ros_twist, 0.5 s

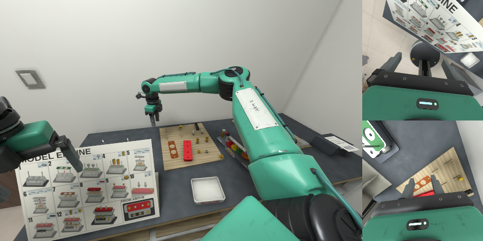R 707 -232 170, 1 0 -100, 69 -72 0, 44. L 411 123 318, 0 0 -100, 0 -100 0, 110. Base. Head -32 33. Camera 131 -47 563, 71 -44 -55, -53 -85 0

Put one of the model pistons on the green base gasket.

right_twist: {linear: {x: -0.005, y: -0.156, z: -0.001}, angular: {x: 0.00, y: 0.01, z: -0.26}}
right_gripper: {position: 0.041}
left_twist: {linear: {x: 0.000, y: -0.001, z: 0.000}, angular: {x: 0.00, y: 0.00, z: 0.00}}
left_gripper: {position: 0.110}
cmd_vel: {linear: {x: 0.000, y: 0.000}, angular: {z: 0.000}}
head: {pan: 0.00, tilt: 0.00}
